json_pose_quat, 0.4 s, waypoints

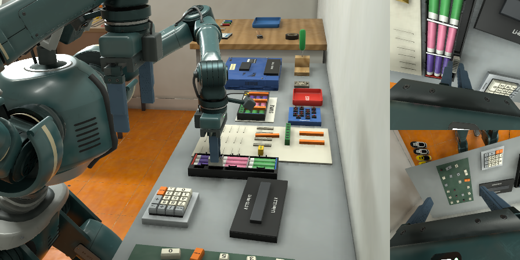R 319 -265 327, 0 0 -100, 0 100 0, 110. L 364 132 57, 1 1 -100, 1 -100 -1, 13. Base. Camera 564 -907 577, -21 89 -39, 98 22 -4
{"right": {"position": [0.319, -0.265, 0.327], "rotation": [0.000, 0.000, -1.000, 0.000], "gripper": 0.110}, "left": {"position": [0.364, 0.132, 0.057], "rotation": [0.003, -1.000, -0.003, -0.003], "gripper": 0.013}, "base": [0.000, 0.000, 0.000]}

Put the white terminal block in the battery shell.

{"right": {"position": [0.319, -0.264, 0.327]}, "left": {"position": [0.362, 0.130, 0.054], "rotation": [-0.002, -0.999, -0.008, -0.032], "gripper": 0.000}}
